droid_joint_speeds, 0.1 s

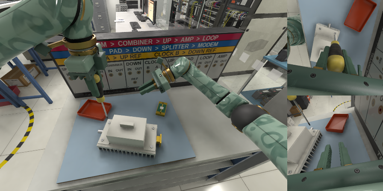R joints 65 26 -49 71 -95 88 86, 569 -53 129, -8 88 -46, 100 10 0, 20. L joints 102 26 -71 101 153 -142 -148, 454 99 253, 0 0 -100, 98 -18 0, 29. Torso joints 302. Base. Head -7 44. Camera 162 -10 492, 71 -9 -70, -12 -99 0

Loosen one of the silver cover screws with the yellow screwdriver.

[0.00, 0.00, 0.00, 0.00, 0.00, 0.00, 0.00, 0.82, -0.43, -0.08, 0.38, 0.11, 0.15, -0.61, -1.45, 1.00, 0.000, 0.000, 0.000, 0.00, 0.00, 0.00]
